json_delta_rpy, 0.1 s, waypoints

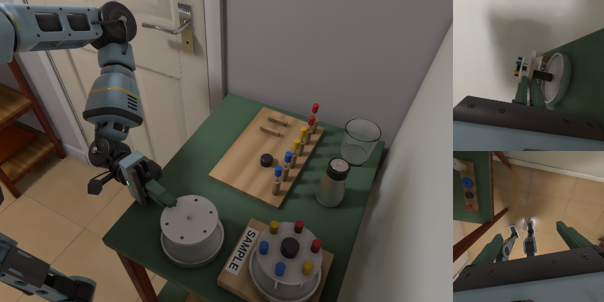R 359 -166 765, 0 0 -100, 0 -100 0, 110. L 408 150 919, 80 -59 3, 2 -3 -100, 7. Base. Camera 564 -220 1474, -8 68 -73, 99 10 -1

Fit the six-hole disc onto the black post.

{"right": {"position": {"x": 0.1, "y": 0.1, "z": 0.0}}, "left": {"position": {"x": -0.8, "y": 2.9, "z": -2.8}, "rotation": {"roll": 0.6, "pitch": 0.6, "yaw": 0.6}, "grip": 0.00}, "base": {"forward": 0.1, "left": 0.0, "turn_left": 0.0}}
